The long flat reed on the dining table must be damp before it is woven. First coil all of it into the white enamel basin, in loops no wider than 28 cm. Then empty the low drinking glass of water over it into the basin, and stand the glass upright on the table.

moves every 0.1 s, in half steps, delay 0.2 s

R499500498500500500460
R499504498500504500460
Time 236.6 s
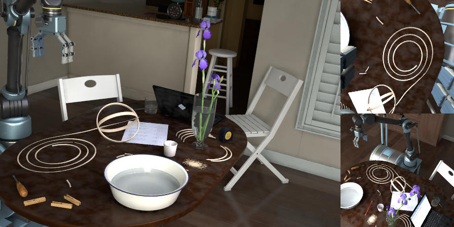C520 R401588609500600500411500546120

R500510500500512500460
R502524504500528500460
R504538509500544500466
R506554513500562500500
R507564514500576500500
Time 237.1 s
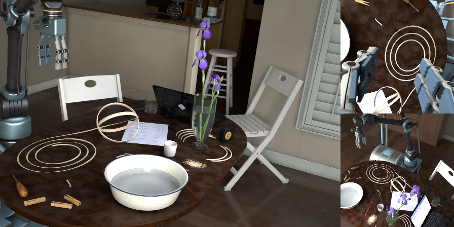C520 R402592610500600500421500561057

R510572515502586499500
R509576518502588499500
R509576518500590500500
R509576518500590500500
R509574518502590499500
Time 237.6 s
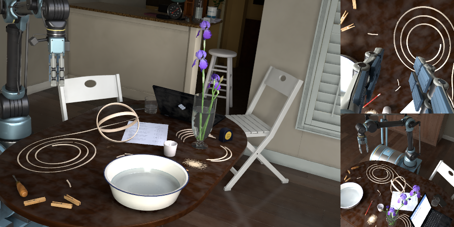C520 R404611614500600500480500598051

R509576518502588499500
R509574518500588500500
R509574518500590500500
R509574518502590499500
R509576518502592499500
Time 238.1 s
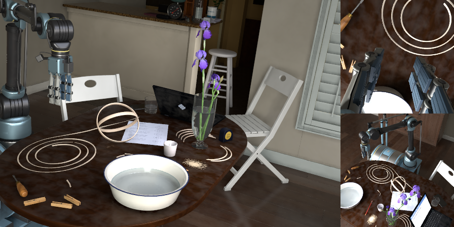C520 R407630619500600499555501584051

R509576518502592499500
R509576518501594502500
R509576518501594502500
R510578520500594500500
R509578518501594497500
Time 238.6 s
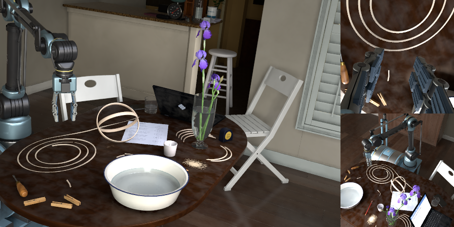C520 R409649625499600500598501518051

R511576517502594499500
R510578515502588499500
R508580516500578500500
R503582512500558500500
R503578505500536500500
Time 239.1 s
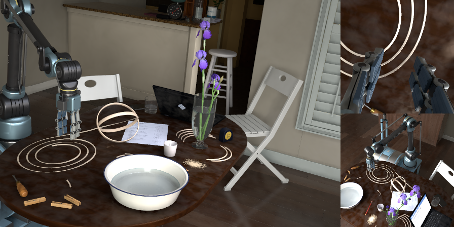C520 R412670629500600500583500445051

R503566501502518499500
R500546500
R499526498
hold
hold
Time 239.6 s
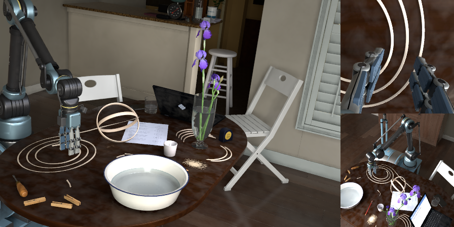C520 R412684630500600500572500431051

hold
hold
hold
hold
hold
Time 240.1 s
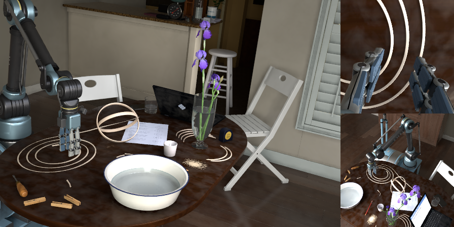C520 R412684630500600500573500431051

hold
R499502498
R500510500
R501522502
R503532505
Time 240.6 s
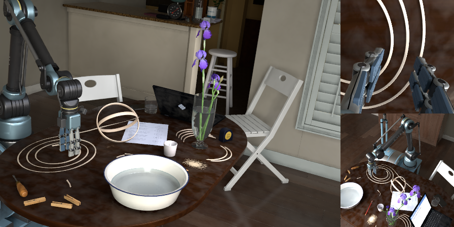C520 R412685630500600500573500431051

R504538507
R504534507
R504522503501500502500
R501506502
R500498500
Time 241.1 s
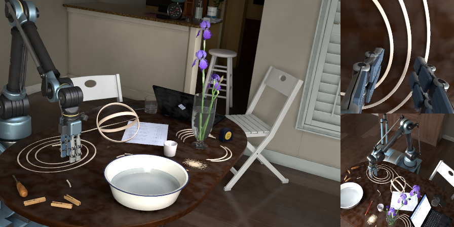C520 R413693632500600500573500431051

hold
hold
R499502498
R499502498500500500465
R499502498
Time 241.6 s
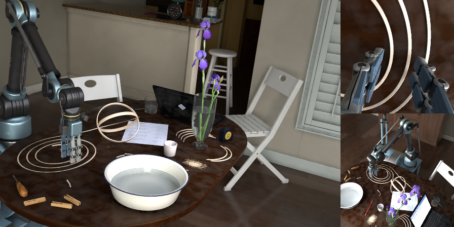C520 R413693632500600500573501431051

hold
hold
R499500498500500500485
R499502498
R499504498
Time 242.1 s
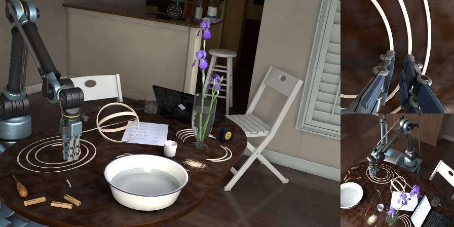C520 R413693632500600500573500431005

hold
hold
R499500498500500500540
R497498499500500500540
R498494501500500500540
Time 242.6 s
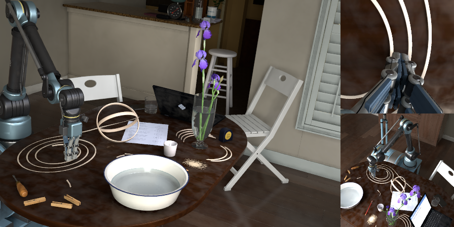C520 R413694632499600500573500431000

R498492501500500500535
hold
R497502499
R499508498
R499508498
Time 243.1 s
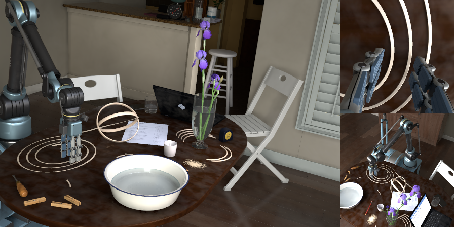C520 R413693633499600500573500431050

R499508498
R499506498
R499506498
R499504498
R499504498
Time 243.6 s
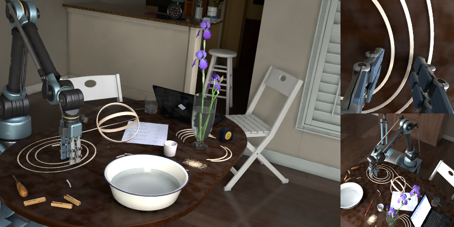C520 R413695633499600500573500431050

R499504498
R499506498
R499506498
R499506498
R499504498
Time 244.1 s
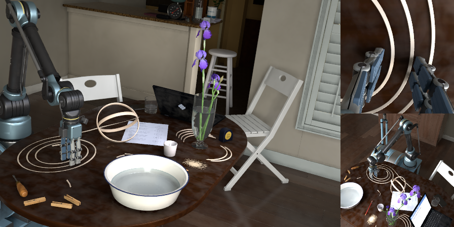C520 R413697633499600500573500431050

R499500498
hold
hold
hold
hold
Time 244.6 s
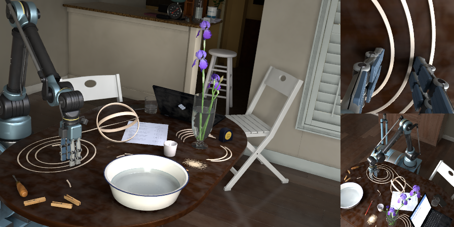C520 R413697633500600500573500431050

hold
R499500498500500500466
R499502498500500500460
R499504498500500500460
R499506498500500500462
